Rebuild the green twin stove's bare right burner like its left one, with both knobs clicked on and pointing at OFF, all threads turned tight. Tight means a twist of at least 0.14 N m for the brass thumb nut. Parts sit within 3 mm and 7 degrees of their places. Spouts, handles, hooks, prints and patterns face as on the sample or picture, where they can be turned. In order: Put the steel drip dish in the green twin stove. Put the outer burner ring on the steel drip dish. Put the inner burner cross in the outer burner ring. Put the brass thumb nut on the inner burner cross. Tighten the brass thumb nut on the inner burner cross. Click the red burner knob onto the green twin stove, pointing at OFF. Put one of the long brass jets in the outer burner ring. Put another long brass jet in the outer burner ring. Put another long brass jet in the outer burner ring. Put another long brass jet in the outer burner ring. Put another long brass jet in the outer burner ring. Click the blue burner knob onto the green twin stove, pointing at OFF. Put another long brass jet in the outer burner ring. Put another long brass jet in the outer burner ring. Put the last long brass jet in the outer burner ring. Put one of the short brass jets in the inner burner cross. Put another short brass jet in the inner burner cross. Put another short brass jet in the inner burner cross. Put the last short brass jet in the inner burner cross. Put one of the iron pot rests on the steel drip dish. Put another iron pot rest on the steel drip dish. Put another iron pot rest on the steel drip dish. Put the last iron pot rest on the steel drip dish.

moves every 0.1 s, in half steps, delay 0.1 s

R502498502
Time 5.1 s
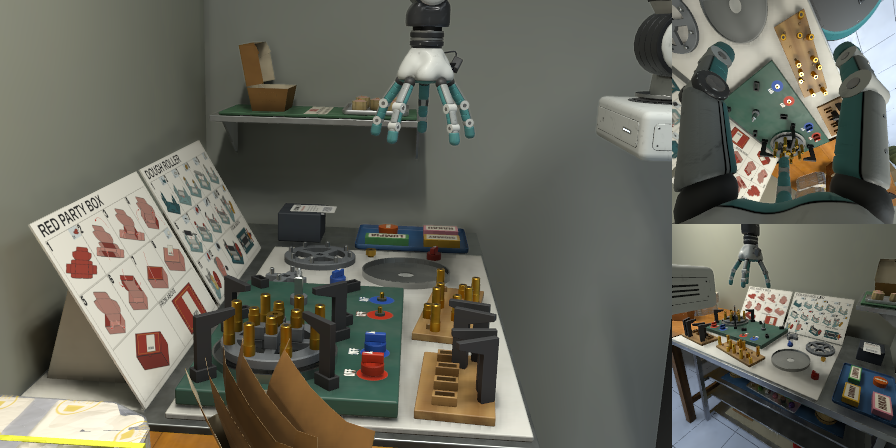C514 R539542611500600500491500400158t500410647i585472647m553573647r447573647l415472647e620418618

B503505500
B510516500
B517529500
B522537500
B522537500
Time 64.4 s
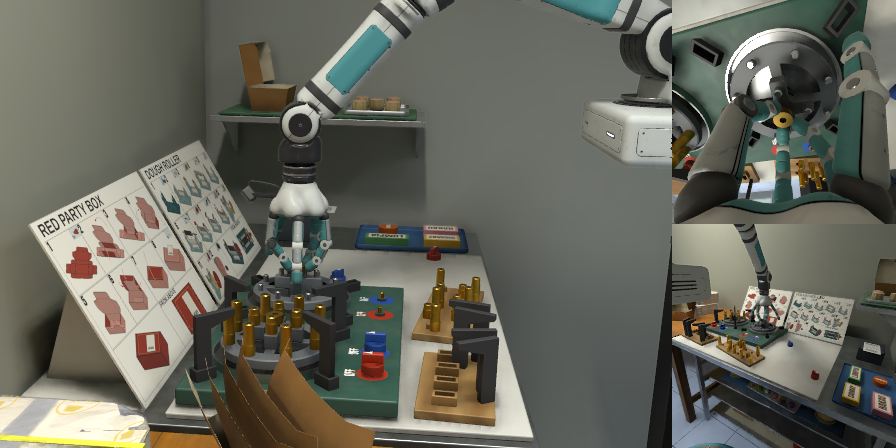C514 R484599595500600500593500537023t500481647i594470644m510516646r487515647l411471645e559467600

R502496502500398500500m501501500r499502500
R502496502500392500500
R502498502500392500500t500499501i509497494m501501501l489496494
R502498502498392500500t500499501i514495490m501501501r500501501l487496492
R502498502498392500500i514496490m502501501l487496492
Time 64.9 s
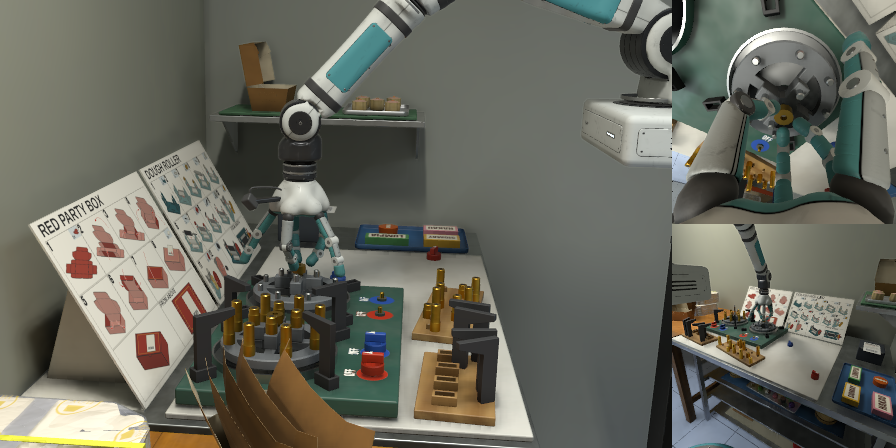C514 R484599595500600500528500596026t500479646i595469643m511517646r486517646l409470644e559467600

R502498502500392500500i510497492l488496491
R502498502500392500500i507498494m501501500
R502498502500392500500r501500500l493498495
R502498502500392500500i503499497l496499497
R502498502500392500500i502499498l496499497
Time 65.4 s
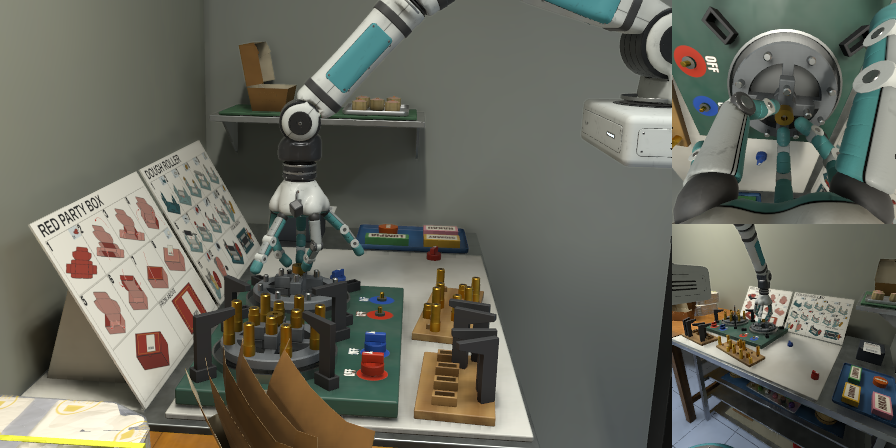C514 R484599595500600500434500575028t500478647i611464631m513518646r486518647l391465632e559467600

R502498502500392500500
R502498502500392500500l498499498
R502496502500392500500
R502496502500392500500
R502498502500392500500
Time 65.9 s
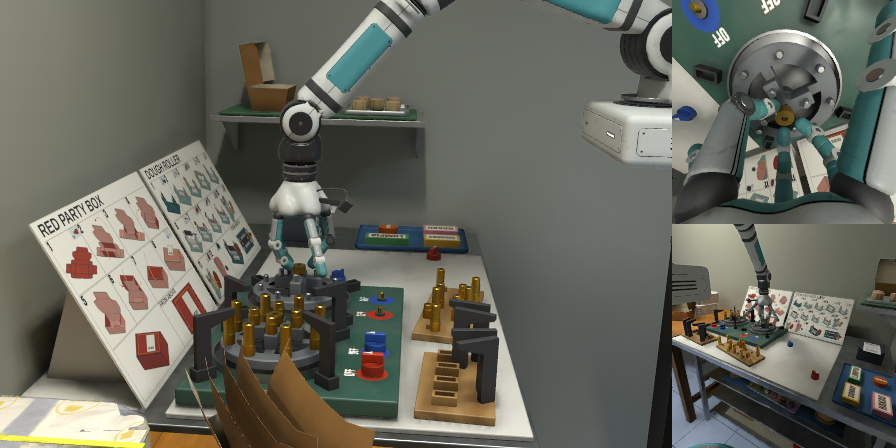C514 R484599595500600501401500485028t500478647i613463629m513518646r487518647l388464629e559467600

R500498502500392500500
R502498502500392500500
R502498502500392500500
R502498502500392500500
R502498502500394500500
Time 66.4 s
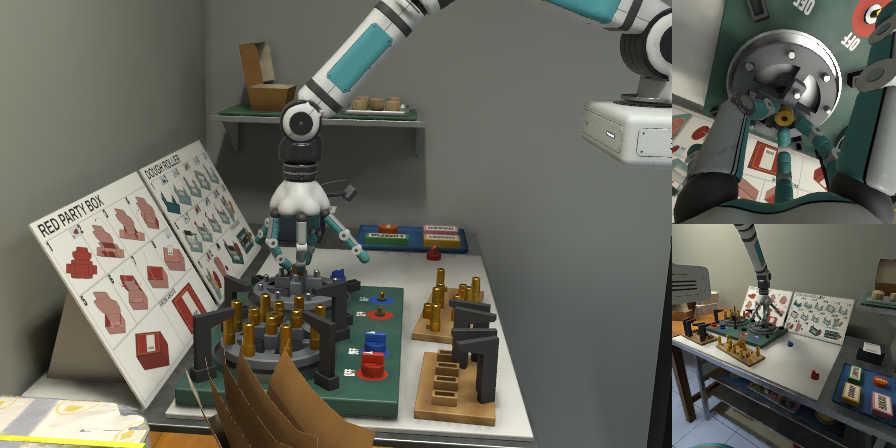C514 R484599595500600500460500409028t500478647i613463629m513518646r487518647l387463629e559467600

R502498502500396500500
R502498502500398500500
R502498502500398500500
R502498502500396500500
R502496502500396500500
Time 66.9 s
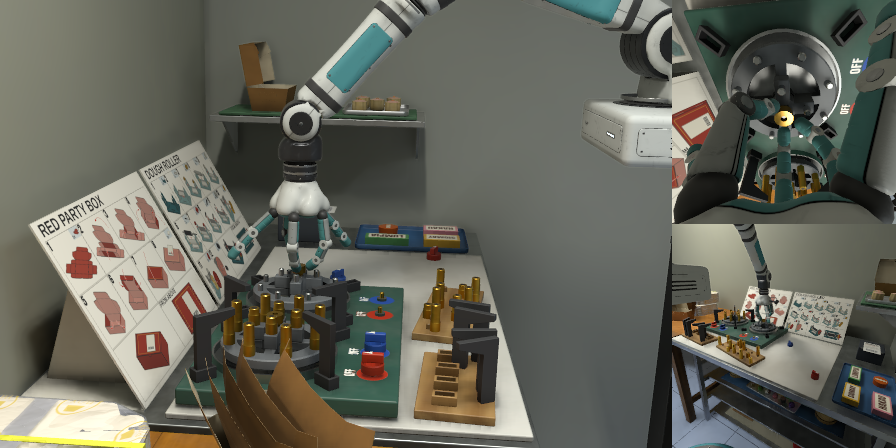C514 R484599595500600500552500415028t500478647i613463629m513518646r487518647l387463629e559467600

R502498502500402500500
R502500502500418500500
R502504502498440500500t500503500m499498500r502497500
R502508502498468500500t500505500m497496500r503496500
R502508502t500505500m495493500r503495500
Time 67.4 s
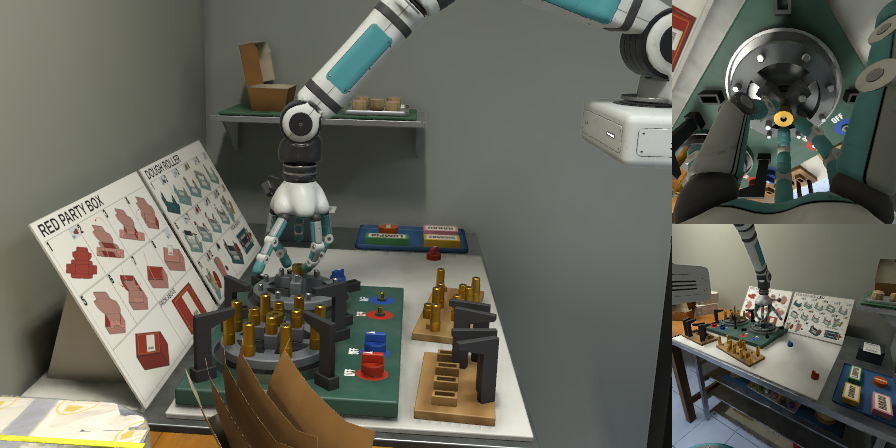C514 R484599595500600500598500478028t500478647i613463629m513518646r487518647l387463629e559467600

R502504502t500505500m497496500r504495499
Rt500502499m499499499r502497498
Rt500509495i497501503m496494495r505493495l503501503
Rt500515490i494502505m492489492r509488491l506502505
R502500502500512500500t500518489i494502505m490487491r510486490l506502505
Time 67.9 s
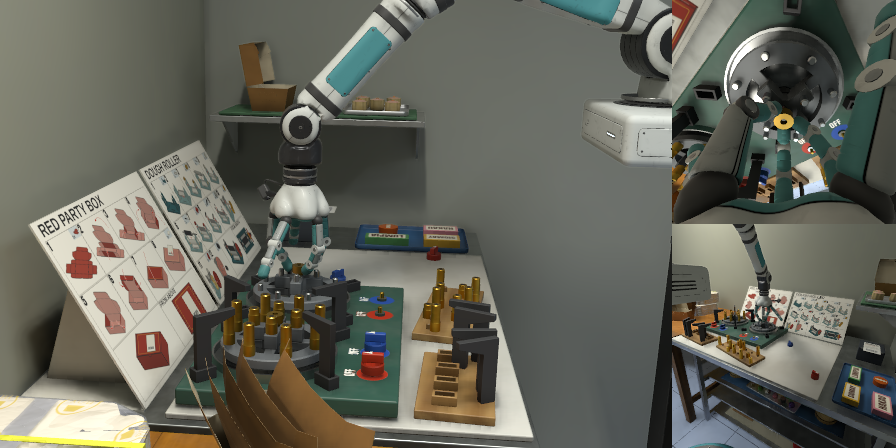C514 R484601595500600500598500483020t500482647i612464630m511514646r489515647l388464630e559468600

R502498502500540500500i494502505l506502505
R502498502500568500500i494502505l506502505
R502498502500588500500i494502505l506502505
R502498502500600500500i494502504l506502504
R502498502500604500500i494502504l506502504
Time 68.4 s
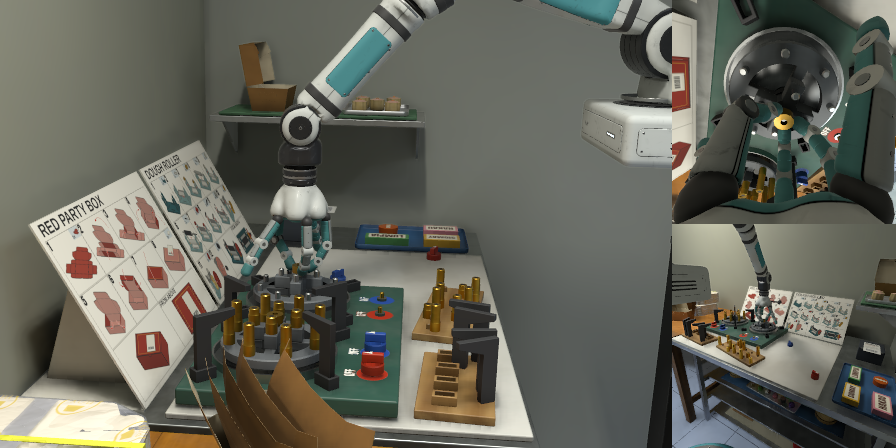C514 R484601595500600500576500434019t500483646i602467638m511514646r490515646l398467638e559468600

R502498502500606500500i494502504l506502504
R502498502500606500500i493502504l507502504
R502498502500606500500
R502498502500606500500
R502498502500606500500i497501501r508485491l504502502
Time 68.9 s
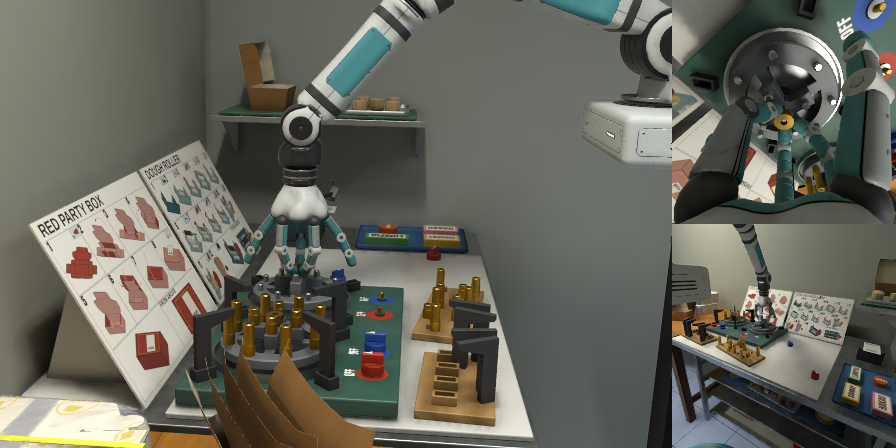C514 R484601595500600500488500401019t500483646i593469643m511514646r490515646l406469643e559468600

R502498502500604500500
R502498502500604500500i497501501l504501502
R502498502500606500500
R503498504500606500500
R503496504500606500500
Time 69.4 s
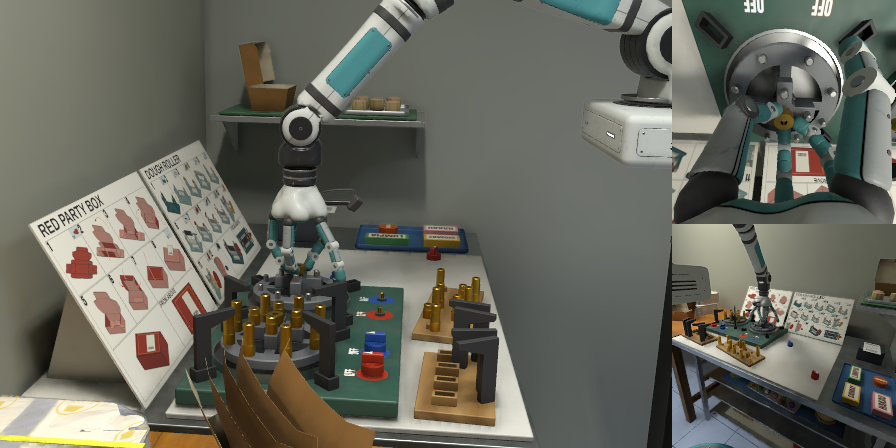C514 R484601595500600500411500455019t500483646i590470644m511514646r490515646l411471645e559468600

R503496504500606500500
R502498502500606500500
R502498502500606500500
R503496504500606500500
R503496504500606500500
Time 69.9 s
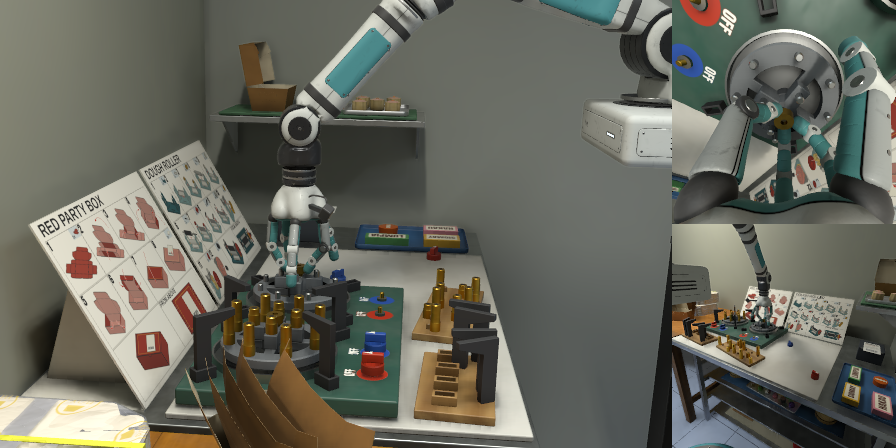C514 R484601595501600500413500549019t500483646i590471645m511514646r490514646l411471645e559469600

R502496502500604500500
R502496502500604502500
R503496504500606502500
R503496504500606500500
R502496502500606500500
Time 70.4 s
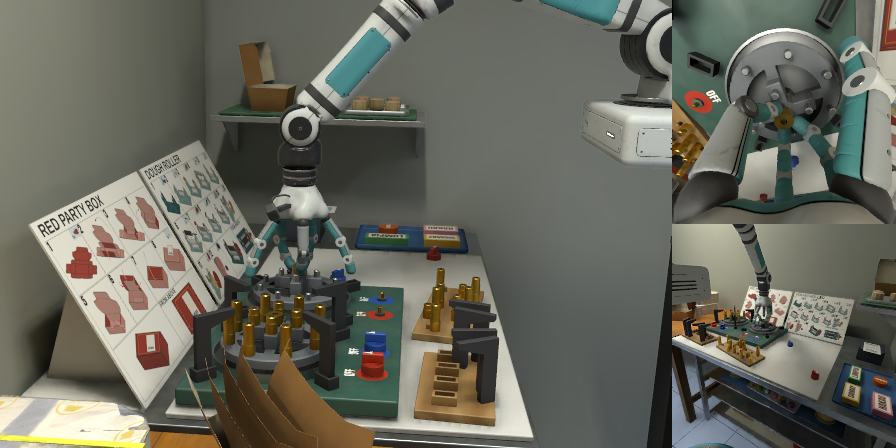C514 R484601595500600500491500600019t500483646i590471645m511514646r490514646l411471645e559468600

R502496502500606500500
R502496502500606502500
R503496504500606502500
R502496502500602500500
R502496502500588500500
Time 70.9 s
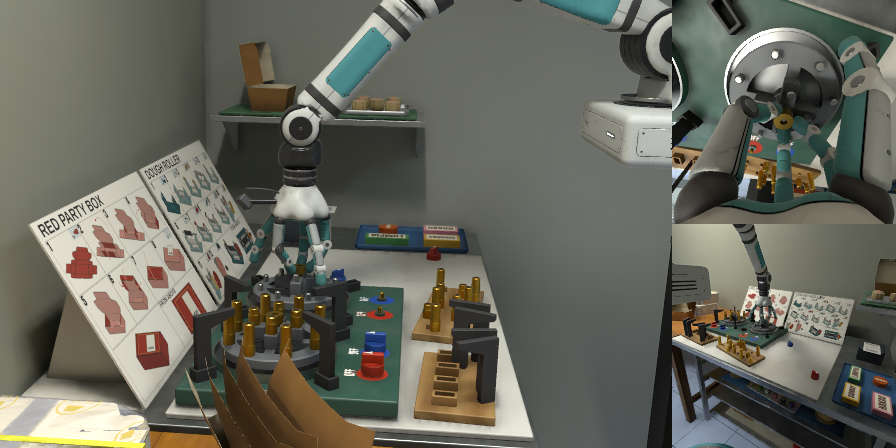C514 R484601595500600500578500563019t500483646i590471645m510514646r490514646l411471645e559468600

R502496502500566500500
R502496502500536500500
R502496502500514500500
hold
hold
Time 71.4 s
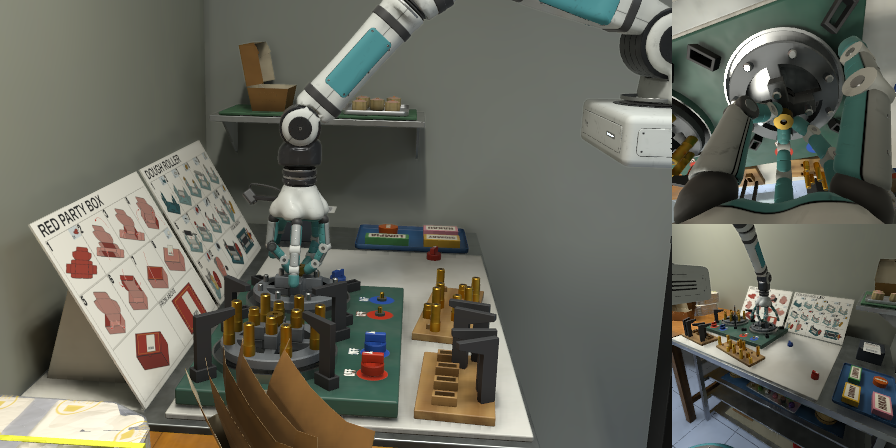C514 R484601595500600500596500526019t500483646i590471645m510514646r490514646l411471645e559468600

Rt500513493m493491494r506489494
R502494502t500504498m498497498r502496498
R502492502t500499500m500501500r500501500
R502490502500494500500
R502490502500468500500m500501500r500500499
R502492502500438500500t500500499m501500499r499500499
R502494502498414500500t500498499m502501499r498502499
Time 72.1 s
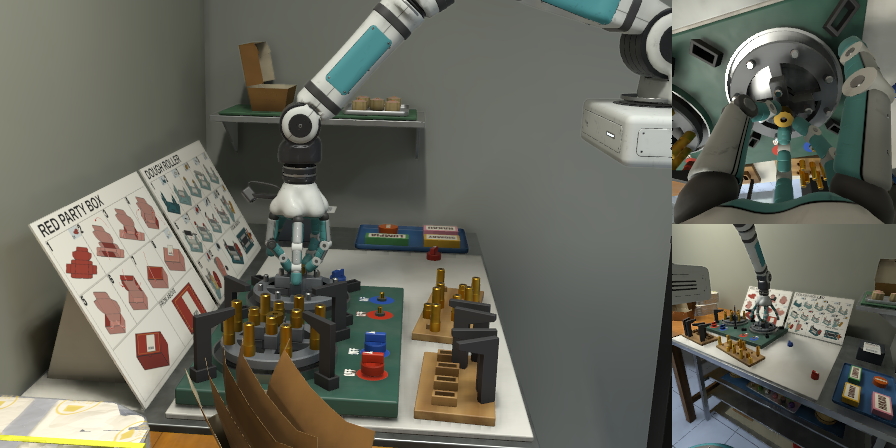C514 R484600595500600500593500536023t500481647i590471645m511516646r489516647l411471645e559467600

R502494502498402500500t500498499
R502496502500398500500i502500499m501501500r499502500l498500499
R502498502500396500500t500499501i511497494m501501501l488496493
R502498502500394500500t500499501i516495490m501501501l482494489
R502498502500394500500l482494488
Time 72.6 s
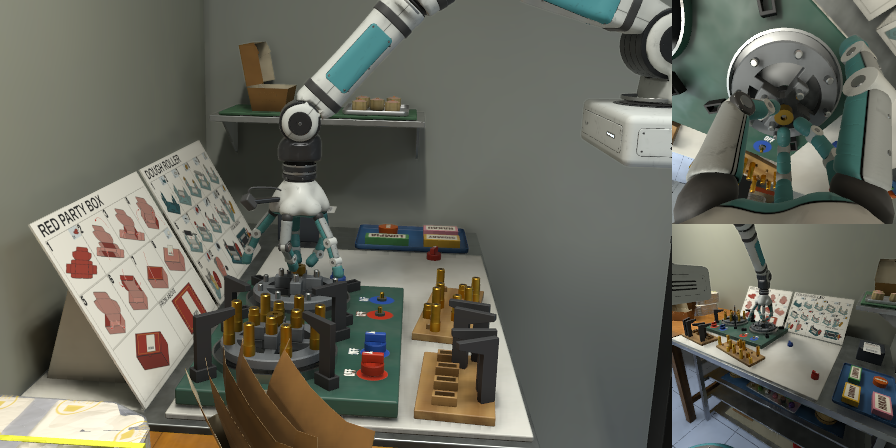C514 R484599595500600500532500595027t500478646i592470643m513517646r487518646l408470644e559467600

R502498502498392500500i511496492l488496491
R502498502498392500500i507498494m500501500l493498494
R502498502500392500500i506498495l495499496
R502496502500392500500i505499496
R502498502500390500500i504499497
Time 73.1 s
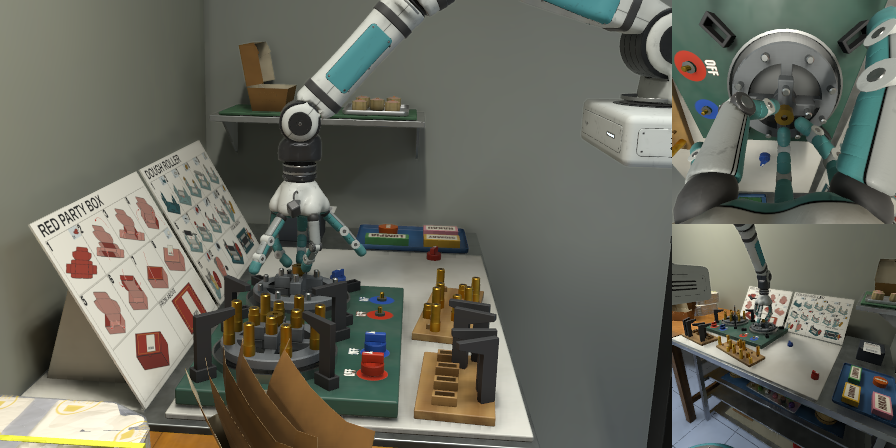C514 R484599595500600500437500578028t500478647i609465632m513518646r487518646l389464631e559467600

R502498502500390500500
R502498502500392500500
R502496502500392500500
R502498502500392500500
R502498502498392500500
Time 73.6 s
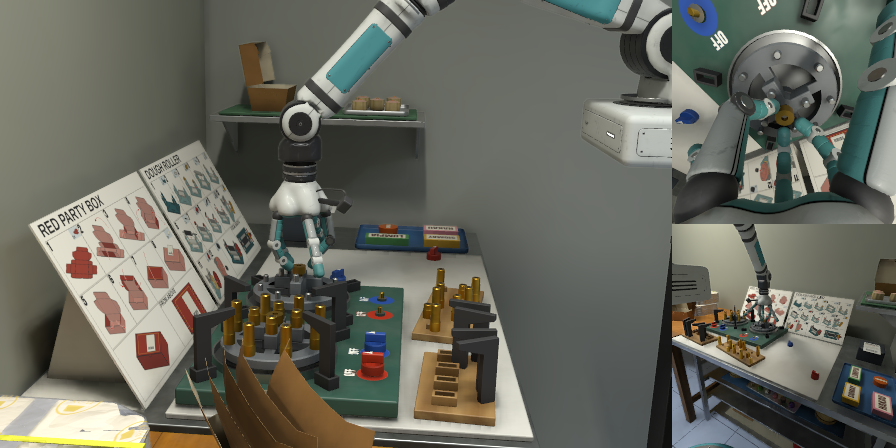C514 R484599595500600501401500489028t500478647i613464629m513518646r487518646l387464629e559467600

R500498502498394500500
R500498502500396500500
R502498502500396500500
R504498501500396500500
R502498502500398500500
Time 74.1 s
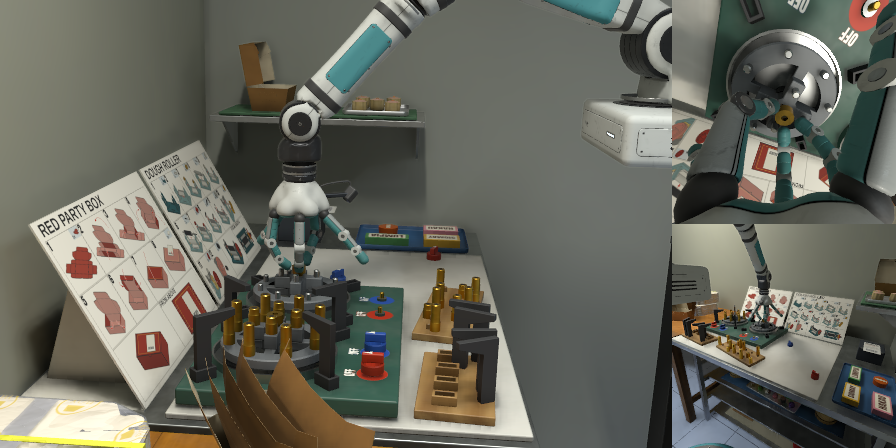C514 R484599595500600500454500411028t500478647i613464629m513518646r487518646l387464629e559467600

R502496502500398500500
R502498502500396500500
R502498502500396502500
R502498502498396502500
R502496502500396500500
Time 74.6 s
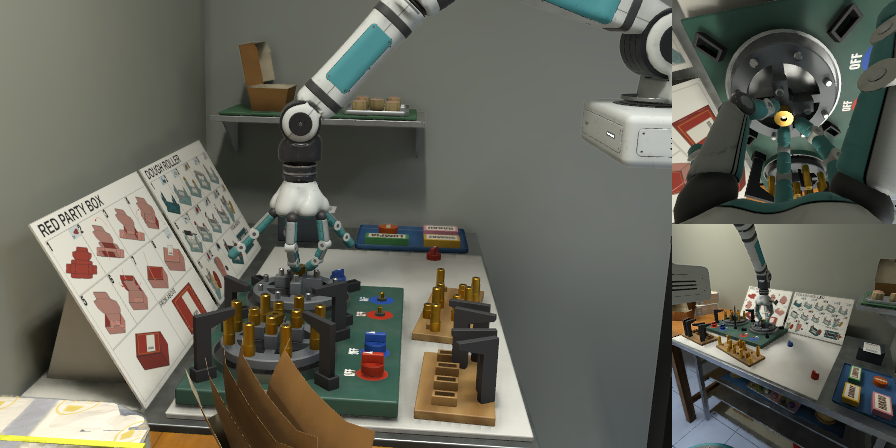C514 R484599595500600500547500412028t500478647i613464629m513518646r487518646l387464629e559467600

R502498502500398500500
R502500502500410500500
R502502502500428500500t500501500m500499500
R502506502500458500500t500505500m498497500r502497500
R502508502m496494500r504494500
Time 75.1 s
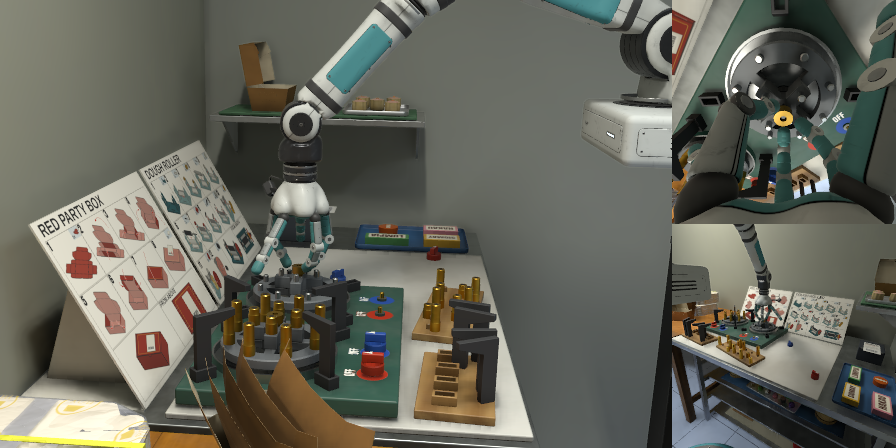C514 R484599595500600500597500477028t500478647i613464629m513518646r487518646l387464629e559467600

R502506502500498500500t500505500m497496500
Rt500500499m497496500r500501500
Rt500507496i498500502m497496497r503496497
Rt500514493i495501505m494491494r507491494l503501503
R502500502498504500500t500515492i494502505m493491493r508490493l507502506
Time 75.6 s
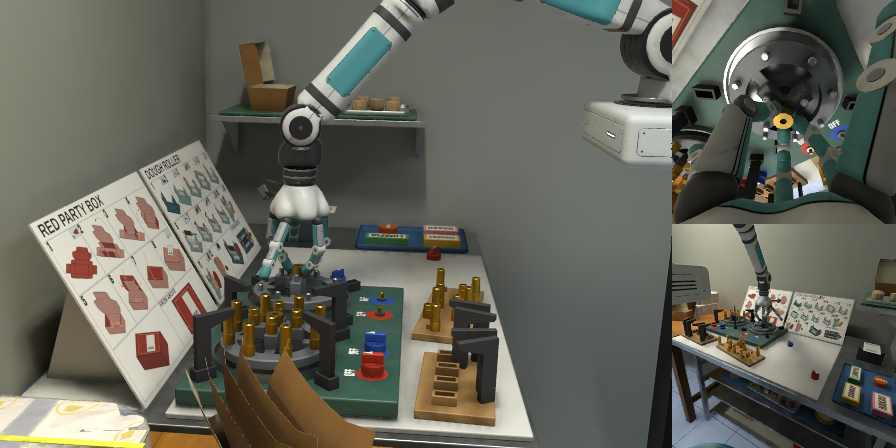C514 R484601595500600500599500484021t500482646i613463629m511514647r489515646l387464630e559468600

R502498502498526500500t500513493i494502505m494492494r507491494l507502506
R502498502500556500500i494502505m493491494r507490494l507502506
R502498502500582500500t500513493i494502505r506490494l506502505
R502498502500598500500t500515491i494502505m491489492r507488492l506502505
R502498502500604500500t500517490i494502504m490488492r508486492
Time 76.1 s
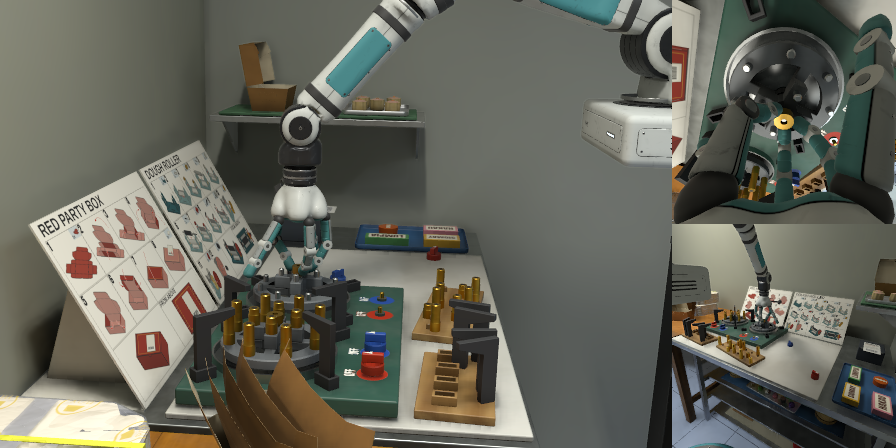C514 R484601595500600500581500441019t500483646i604466637m511514646r490515646l397466637e559468600

R502498502500604500500
R502498502500606500500
R502498502500606500500i496501502
R502498502500606500500i495502503
R502498502500606500500
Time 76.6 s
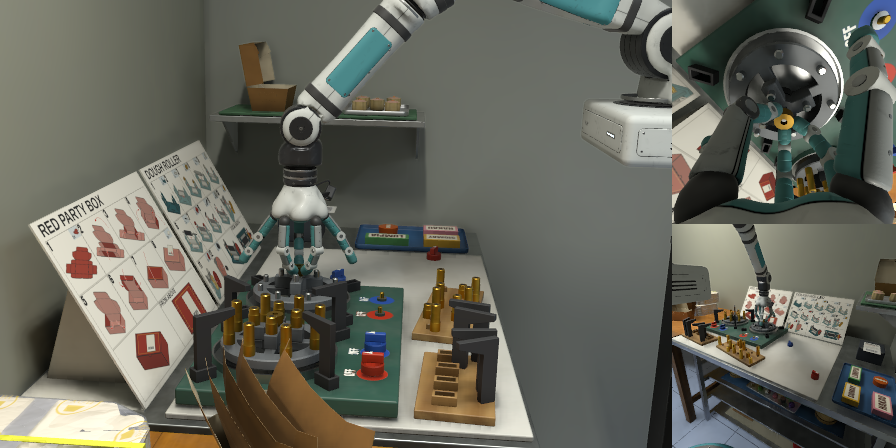C514 R484601595500600500497500400019t500483646i597468641m511514646r490515646l400468640e559468600

R502498502500606500500i495502502r507486491
R502498502500604500500
R502498502500604500500
R502498502500606500500i498501501m491488491
R502498502500606500500
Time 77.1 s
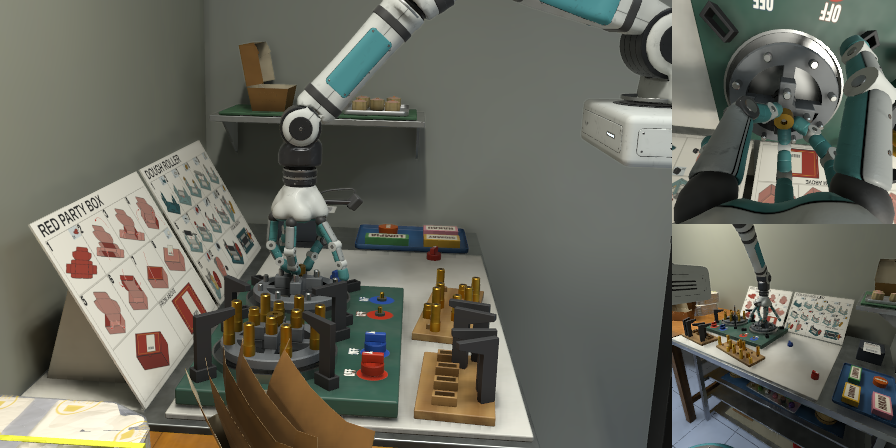C514 R484601595500600500416500446019t500483646i591471644m511514646r490515646l400468640e559468600

R502498502500606500500
R503498504500606500500
R503496504500606500500
R503496504500606500500
R502498502500606502500
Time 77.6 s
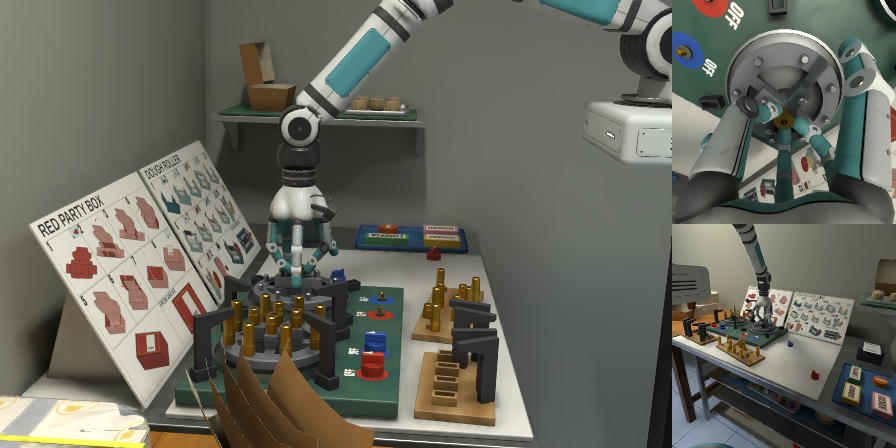C514 R484601595501600500409501540019t500483646i590471645m511514646r490515646l400468640e558469600

R502496502500606502500
R503496504500604500500
R503498504498606500500
R503496504500606502500
R503496504500606500500
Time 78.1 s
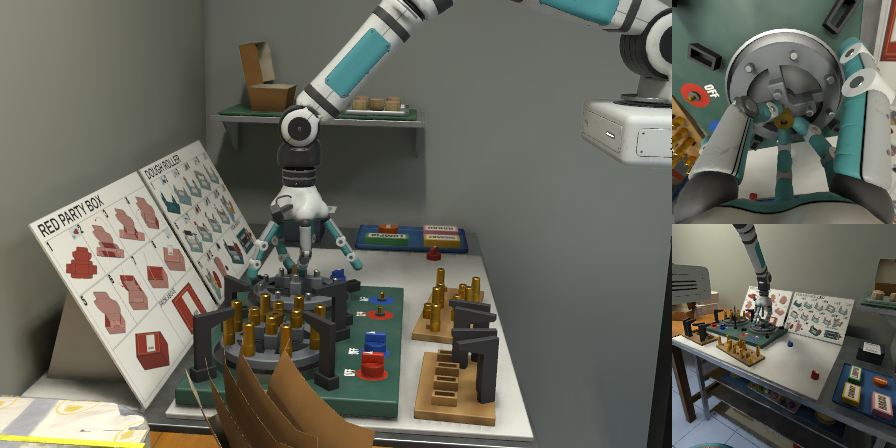C514 R484601595500600500483500598019t500483646i590471645m511514646r490515646l400468640e558469600

R502496502500606500500m490489492r506486492
R502496502500606500500
R502496502500604500500
R502496502500604500500
R502496502500594500500
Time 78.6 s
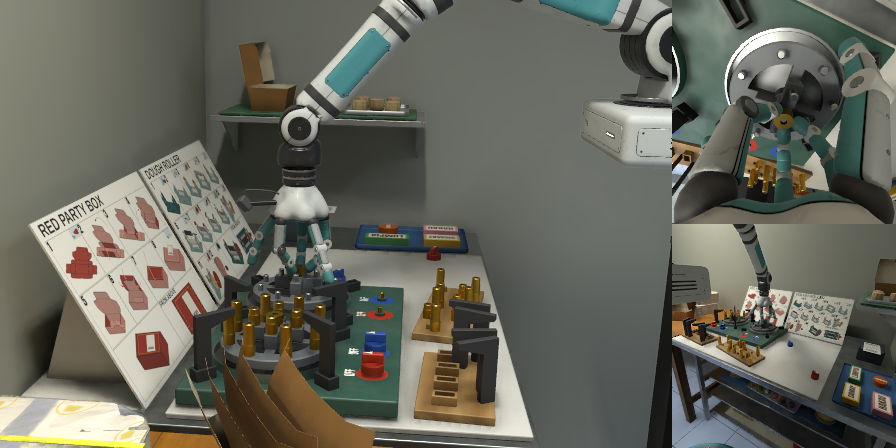C514 R484601595500600499572500570019t500483646i590471645m510514646r490514646l400468640e558469600

R504496501500576500500
R504496501500550500500
R502496502502522500500
hold
hold
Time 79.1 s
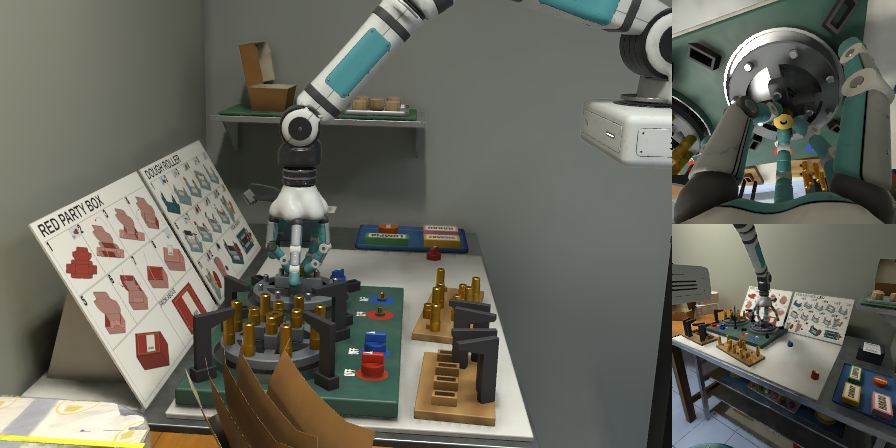C514 R484601595500600500596500528019t500483646i590471645m510514646r489514646l400468640e559468600

Rt500512493m494492495r505490494
R502494502t500504499m498497499r501497499
R502492502t500499500m500501500r500501500
R502490502500494500500
R502490502498470500500t500500499m500501499r500500499
R502492502498442500500t500500499m501501499r499500499
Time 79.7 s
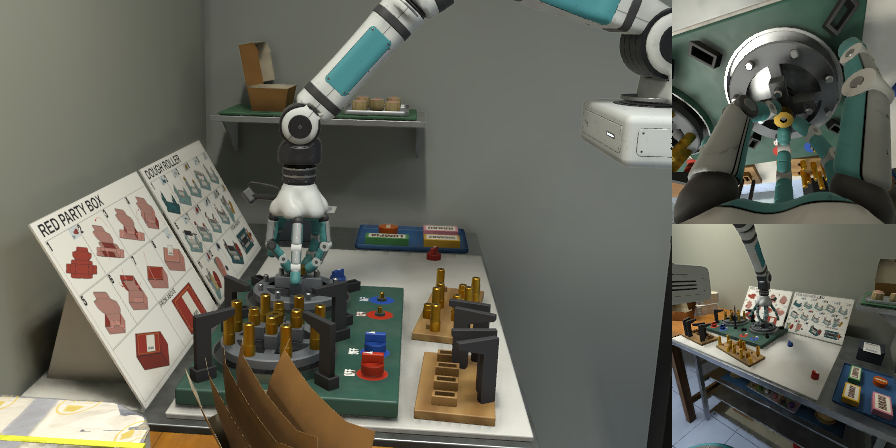C514 R484600595500600500595500532023t500481647i590471645m511516646r489516646l400468640e559468600

R502494502500418500500t500499499m502501499r499501499
R502494502500402500500t500498499m501501500r499502500
R502494502500396500500t500499500
R502496502500394500500t500498501i510496494l494498496
R502498502500394500500i513495492m501501501l493498495
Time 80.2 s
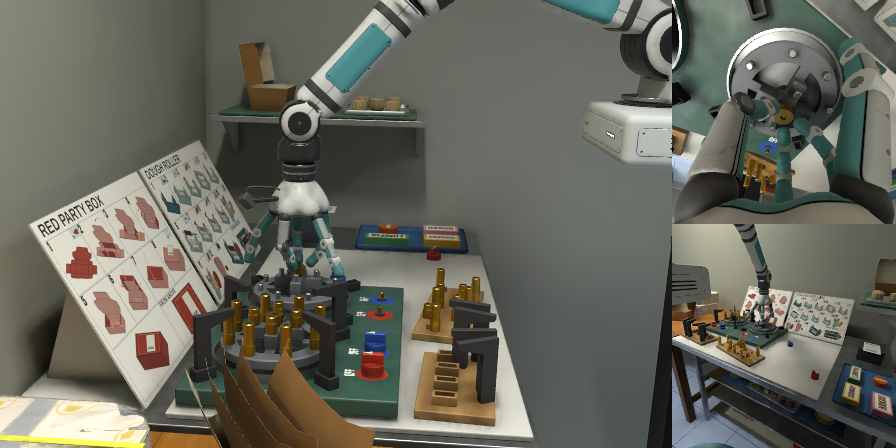C514 R484599595501600500540500591026t500479646i590471645m512517645r487517646l400468640e559467600

R502498502498394500500i513495492
R502498502498394500500i511496492r499501501l496499497
R502498502500394500500i509497494l495498496
R502498502500394500500i507498494l495498495
R502498502500394500500i506498495
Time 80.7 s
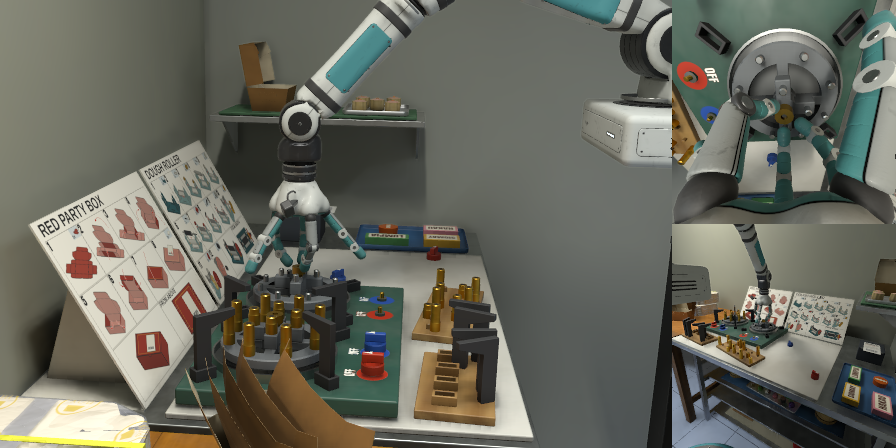C514 R484599595501600500446500584028t500478647i608465633m513518646r487518647l392465634e559467600

R502498502498394500500l496499496
R502498502498394500500i504499496
R502498502500404500500
R502500502500420500500
R502504502500444500500t500503500m499498500r502497500
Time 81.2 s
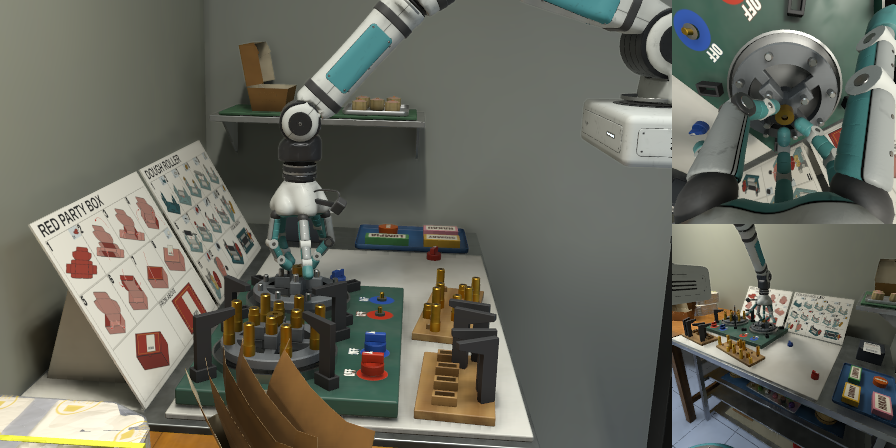C514 R484599595500600500400500507028t500478647i609464632m513518646r487518647l392465633e559467600

R502508502500474500500t500505500m497495500r503496500
R502508502t500505500m496495500r503496500
R502504502t500505500m497496500r503496500
Rt500504498i503499497m498498498r502497498
Rt500510494i501500499m495493495r506492495l498499498
Rt500517489i498501502m491488491r509488491l501500501
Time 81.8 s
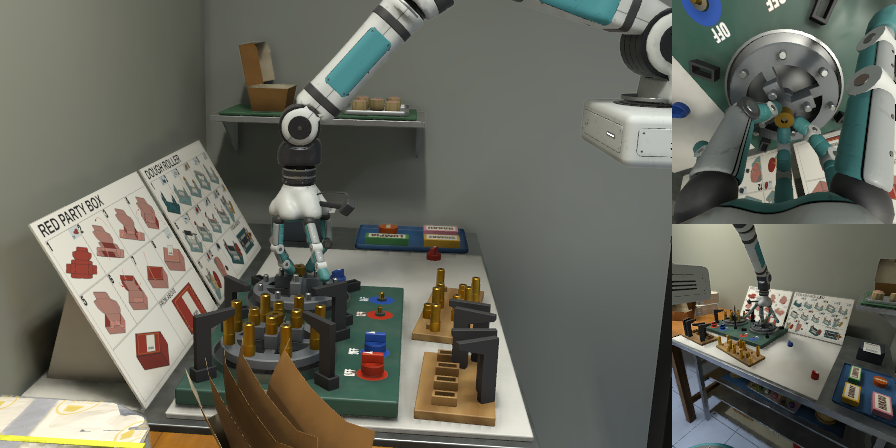C514 R484601595500600500401500489021t500482648i609464632m511515647r489515648l392465633e559468600

R502500502500514500500t500525482i496501503m486481485r514481485l503501502
R502498502500540500500t500534471i496501503m480473475r520473475l504501503
R502498502500568502500t500535471i495501504m480473475r520473475l505501503
R502496502500590502500t500534471i494502504l506502504
R500496500500602500500i494502504m479473475l506502504
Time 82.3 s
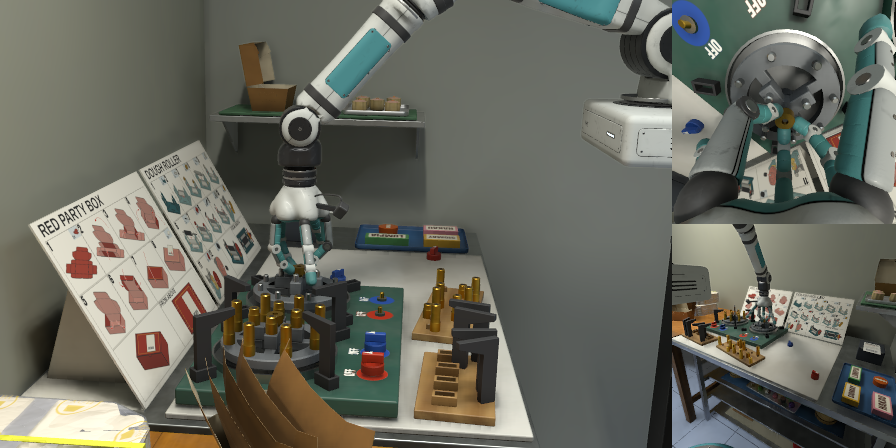C514 R484601595500600500401500517018t500485645i604466637m511514646r490514646l396466637e559468600

R500496502500604500500l506502504
R500496502500600500500i495502503l507502504
R500496502500584500500i495502503l506502504
R500496502500570500500
R500496502500564502500i496501502m479473474l504501502
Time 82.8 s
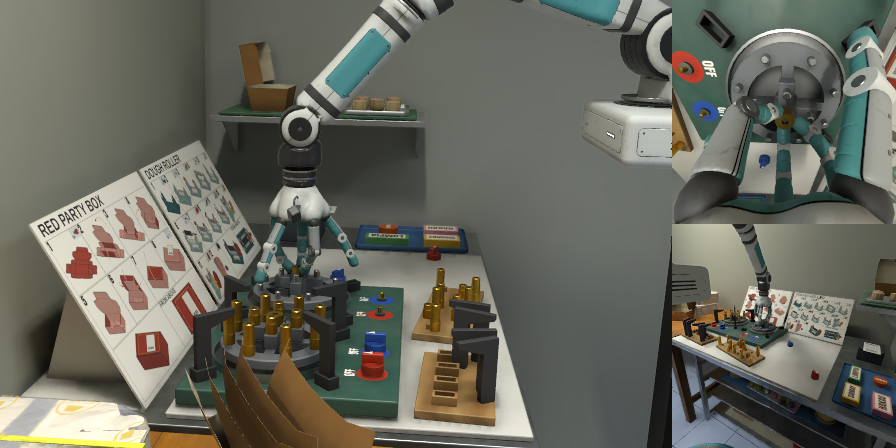C514 R484601595501600500451500587018t500485645i596469642m511514646r490513646l405469643e558469600

R501496504500562502500t500533472l501501500
R501496504498562500500
R501496504498562500500i497501501r521474475l501501500
R501496504500562500500l503501501
R501496504500562500500
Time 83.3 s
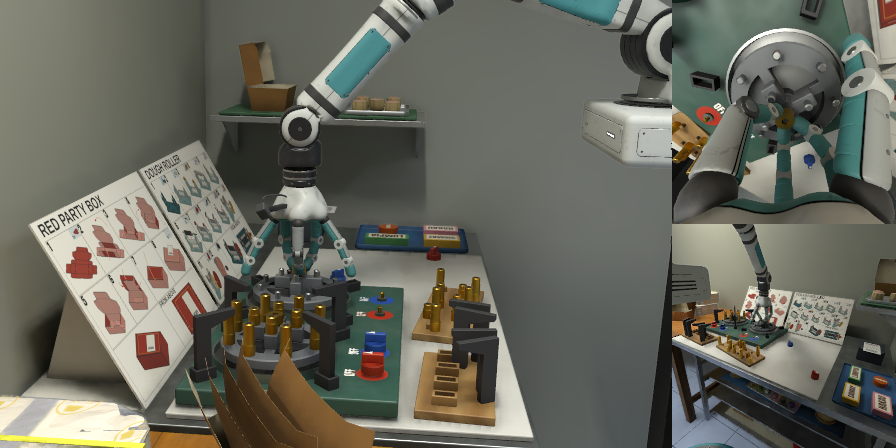C514 R484601595501600499507501600018t500484645i592470644m512514646r490514646l408471644e558469600

R501496504500564502500
R499496504500564502500i499500501m475475474r517473476
R499496504500564500500m473476474r515473477
R497496507500556500500m471477473r513472477
R501496506500532500500
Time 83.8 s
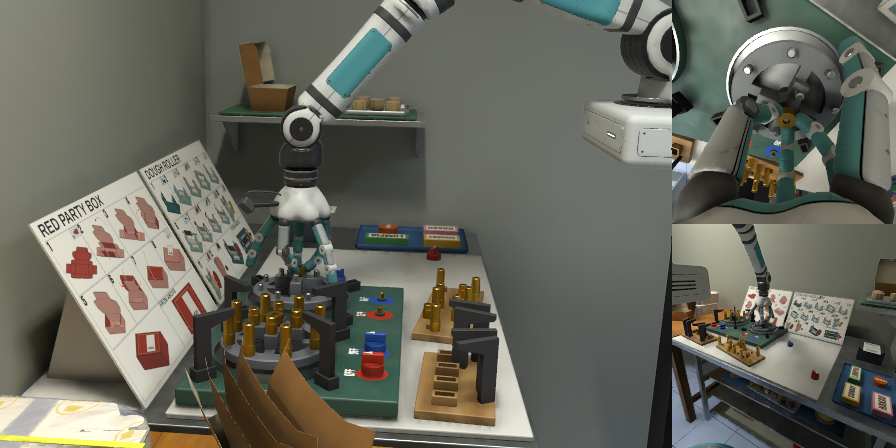C514 R484601595500600500561500579018t500485645i590471645m516511645r495516645l411471645e558469600

Rt501533473m471480475r512469476
hold
Rt501533473m470481475r511468476
Rt501523484m479485484r510479486
R503494506t500506497m495497497r502494497
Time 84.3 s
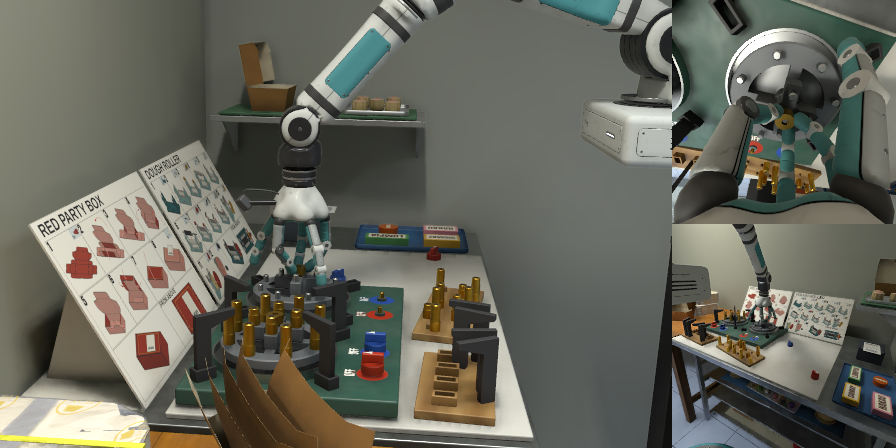C514 R484601595500600499571500570018t500485645i589471646m515510645r495517645l411471645e558469600

R503492506t500499500m501500500r500501500
R503490504m500501500
R503488504t500500499m500501500r500500499
R503488504r499500500
R503490504t500499499m501503500r498502500
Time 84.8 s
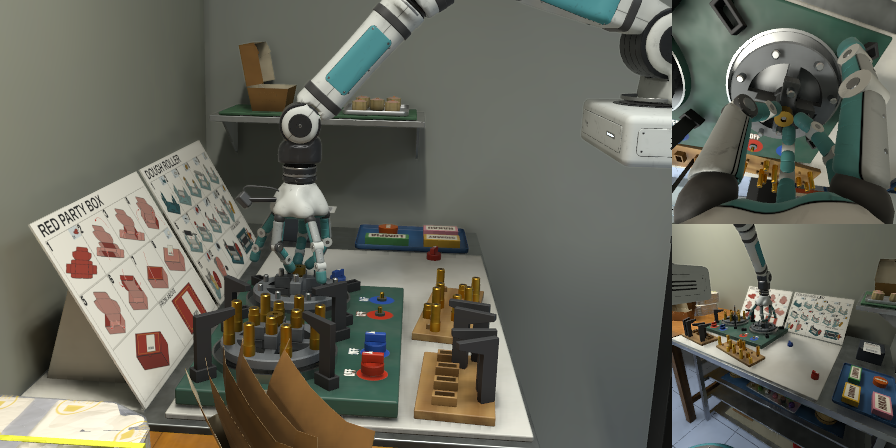C514 R484600595500600499571500570022t500481646i589471646m516511645r495519646l411471645e559468600

Rm501502500r498502500
hold
R502498500t500498500i511497494m499503500r497500500l490496494
Rt500497501i513496492m498504501r495499501l484495491
Ri513496492m498505501r495499501
